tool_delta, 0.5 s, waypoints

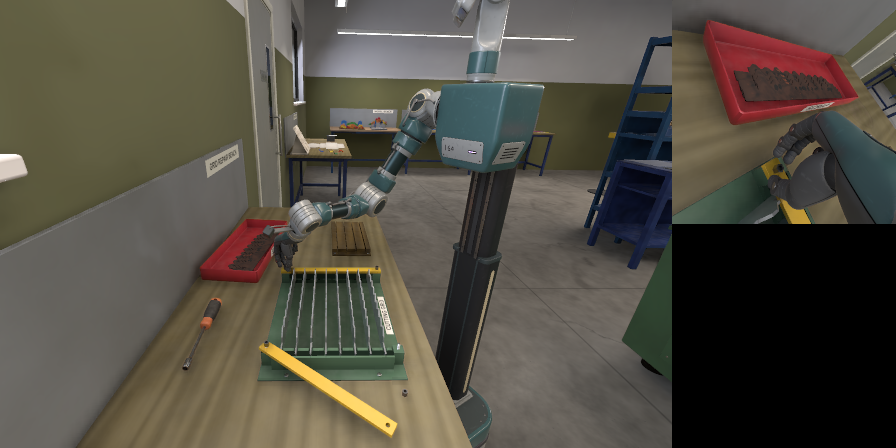R -151 493 855, 0 100 1, -59 -1 81, 21, tips 15 29 124, 24 65 126, 6 65 126, -10 40 66, -21 38 60. Base. Camera 553, 1 38 93, 100 -2 0

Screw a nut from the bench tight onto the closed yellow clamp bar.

R499501500500499405499t500500500i500500500m500500500r500500500l500500500 B500500500
